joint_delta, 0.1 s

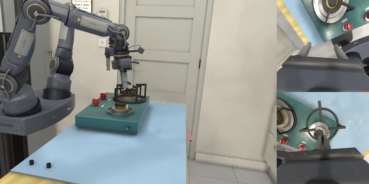R joints -13 34 15 81 -28 69 3, 524 -68 1066, 11 7 -99, 53 -85 0, 6. L joints -27 1 -25 107 -20 74 -22, 366 270 1089, 0 0 -100, -50 -87 0, 80. Torso joints 530. Base. Camera 763 -989 1274, -18 95 -24, 98 20 5

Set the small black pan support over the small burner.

R532465525586501458411494 L500501500500500499500500 B500500500
